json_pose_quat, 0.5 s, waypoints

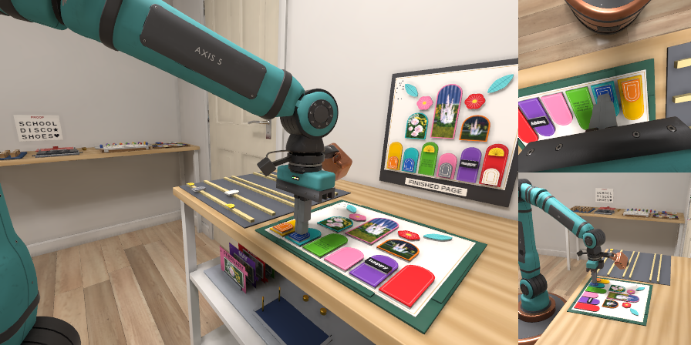R 348 -406 29, 0 0 -100, 57 82 0, 0. Base. Camera -111 -457 249, 93 29 -23, 30 -96 1
{"arm": {"position": [0.348, -0.406, 0.029], "rotation": [0.002, -0.297, -0.955, -0.002], "gripper": 0.000}, "base": [0.000, 0.000, 0.000]}

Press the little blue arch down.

{"arm": {"position": [0.349, -0.406, 0.021]}}
